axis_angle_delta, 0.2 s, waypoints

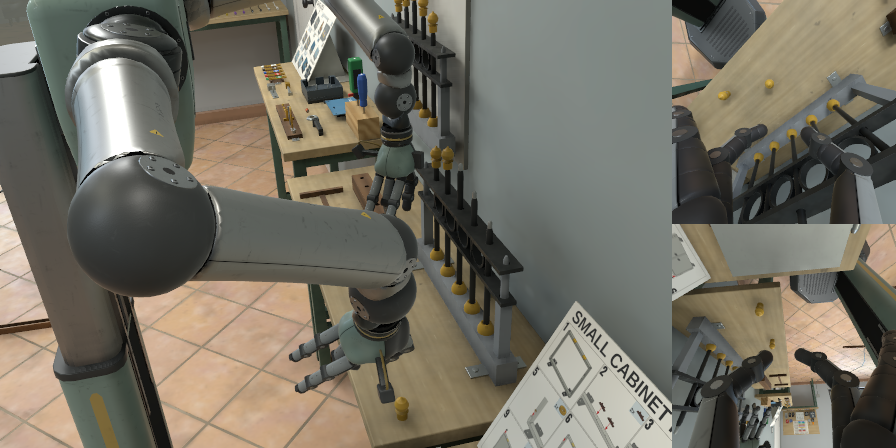R 319 -299 998, 1 51 -86, -100 1 -1, 24, tips 0 -22 145, 23 102 129, 0 20 147, -23 103 129. L 486 107 1012, 0 0 -100, 71 71 0, 38, tips 0 29 145, 23 -101 131, 0 -27 147, -23 -100 132. Base. Camera 178 -1009 1618, 14 87 -48, 98 -20 -8

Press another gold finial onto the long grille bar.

right position: 0.0 0.0 0.0; rotation: -0.52 -0.80 0.28 0.2; gripper: 2.4; thumb: 0.0 0.0 0.0; middle: 0.0 -0.1 0.0
left position: -3.0 -0.8 -9.5; rotation: 0.73 0.00 -0.69 0.2; thumb: 0.0 0.0 0.0; index: 0.0 -0.1 -0.1; middle: 0.0 0.0 0.0; ring: 0.0 -0.3 -0.3
base: 0.0 0.0 0.0
